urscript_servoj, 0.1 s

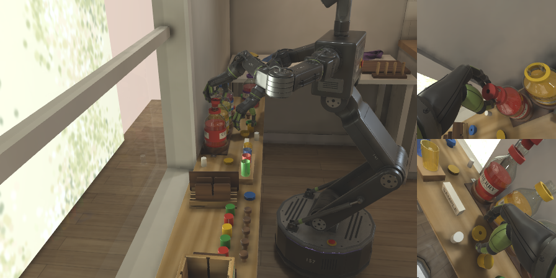R joints 72 -4 -98 90 -138 60 -124, 381 205 63, -1 1 -100, 65 76 0, 62, tips 15 8 124, 24 85 125, 6 85 125, -10 40 66, -22 39 60. L joints 96 80 -92 127 50 -77 71, 456 367 240, 13 8 -99, -93 -34 -15, 35, tips 15 -20 124, 24 -71 126, 6 -68 125, -10 -42 56, -22 -41 51. Torso joints 385. Base. Camera -291 1777 825, 44 -79 -44, -88 -47 -4
servoj([1.2519, -0.0658, -1.7062, 1.5757, -2.4149, 1.0426, -2.1564]) # right
rq_move(90) # right
set_thumb([0.015, 0.008, 0.124]) # right
set_index([0.024, 0.085, 0.125]) # right
set_middle([0.006, 0.085, 0.125]) # right
set_ring([-0.010, 0.040, 0.066]) # right
set_little([-0.022, 0.039, 0.060]) # right
servoj([1.6799, 1.4022, -1.6110, 2.2251, 0.8648, -1.3445, 1.2353]) # left
rq_move(163) # left
set_thumb([0.015, -0.020, 0.124]) # left
set_index([0.024, -0.071, 0.126]) # left
set_middle([0.006, -0.068, 0.125]) # left
set_ring([-0.010, -0.042, 0.056]) # left
set_little([-0.022, -0.041, 0.051]) # left
set_torso([0.385])
set_base([0.000, 0.000, 0.0000])

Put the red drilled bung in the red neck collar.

servoj([1.2518, -0.0658, -1.7062, 1.5765, -2.4153, 1.0431, -2.1558]) # right
rq_move(89) # right
set_index([0.024, 0.086, 0.125]) # right
set_middle([0.006, 0.086, 0.126]) # right
servoj([1.6913, 1.3568, -1.5951, 2.1264, 1.0033, -1.3687, 1.1522]) # left
rq_move(202) # left
set_thumb([0.016, -0.037, 0.120]) # left
set_index([0.023, -0.060, 0.123]) # left
set_middle([0.006, -0.060, 0.122]) # left
set_ring([-0.011, -0.042, 0.056]) # left
set_little([-0.021, -0.041, 0.051]) # left
